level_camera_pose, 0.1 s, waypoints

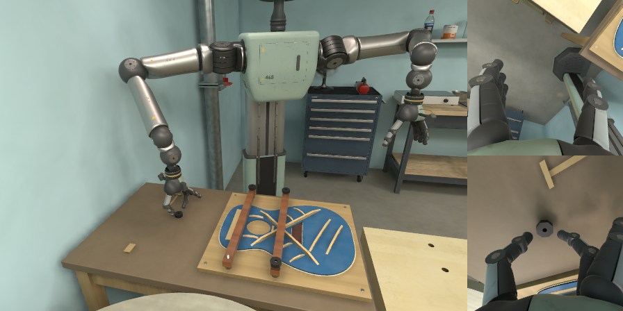R -239 628 907, 1 100 0, 58 0 81, 41, tips 0 -30 144, 23 102 130, 0 28 146, -23 102 129. L 643 394 982, 1 100 1, -98 1 -17, 126, tips 0 76 145, 23 -74 147, 0 -74 147, -23 -74 147. Base. Camera 670, -1 41 91, 100 3 0
R440657477501600500558500581041t500500500i500500500m500500500r500500500 L661598496501600501402501483126t500500500i500500500m500500500r500500500 B500500500

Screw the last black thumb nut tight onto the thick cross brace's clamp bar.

R440658477500600501559499581041 L661599496500600500402500483126
